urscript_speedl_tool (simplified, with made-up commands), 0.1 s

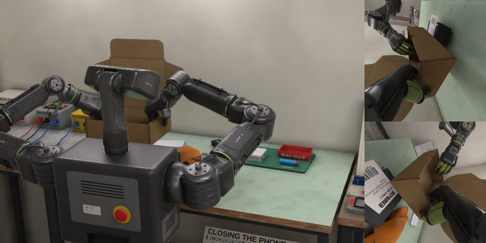R -95 643 1848, 18 84 51, -94 0 34, 5, tips 15 36 124, 22 56 126, 4 56 125, -13 57 122, -28 52 109. L -308 645 1925, 24 71 66, -94 0 33, 5, tips 15 -35 124, 21 -55 126, 4 -55 126, -13 -55 122, -28 -51 109. Base. Camera 1607, -1 33 94, 100 3 0

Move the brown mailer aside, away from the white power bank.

right: speedl(in_tool([-0.012, 0.224, 0.020, 0.00, 0.00, 0.00]), a=5)
right: rq_move(255)
right: set_thumb([0.000, 0.000, 0.000])
right: set_index([0.000, 0.000, 0.000])
right: set_middle([0.000, 0.000, 0.000])
right: set_ring([0.000, 0.000, 0.000])
right: set_little([0.000, 0.000, 0.000])
left: speedl(in_tool([-0.010, 0.225, 0.016, 0.00, 0.00, 0.00]), a=5)
left: rq_move(255)
left: set_thumb([0.000, 0.000, 0.000])
left: set_index([0.000, 0.000, 0.000])
left: set_middle([0.000, 0.000, 0.000])
left: set_ring([0.000, 0.000, 0.000])
left: set_little([0.000, 0.000, 0.000])
set_base([0.000, 0.000, 0.00])
